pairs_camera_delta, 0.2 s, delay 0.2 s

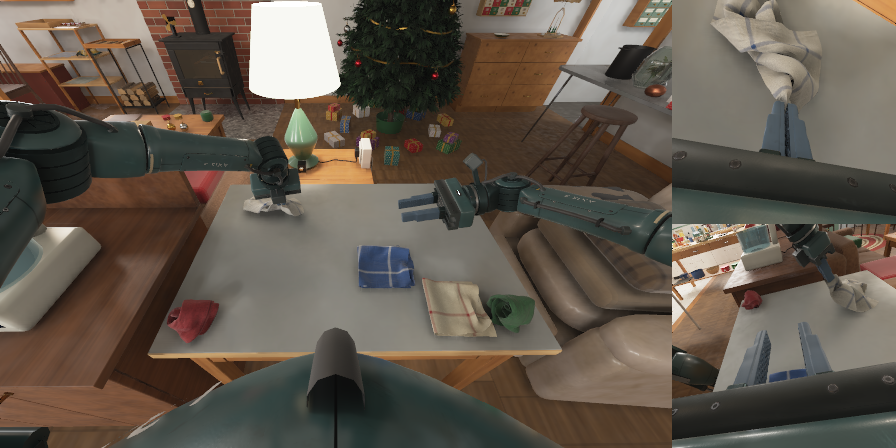R 151 -30 536, -98 15 16, 0 -71 70, 32. L -153 -65 682, -10 32 94, 97 -17 16, 2. Base. Head 0 45. Camera 1317, 0 -71 -71

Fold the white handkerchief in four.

R: position x=+0 y=+0 z=-1 | L: position x=+7 y=-25 z=-56 rotation rx=-4.2 ry=+0.7 rz=-0.1 grip=+1 | base forward=+0 left=+0 turn_left=+0.0
